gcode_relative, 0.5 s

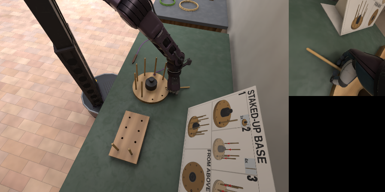R 364 -546 13, 13 29 -95, -28 -90 -32, 10, tips 14 24 90, 14 56 92, 6 37 62, -9 34 56, -18 33 50. Base. Camera 34 -858 628, 22 46 -86, 91 -42 1

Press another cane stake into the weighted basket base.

G91 G1 X-0.1 Y0.2 Z-0.5 A0.0 B0.0 C0.0 S2.5
M100 (thumb) 0.0 5.1 0.0
M100 (index) 0.9 -7.0 0.2
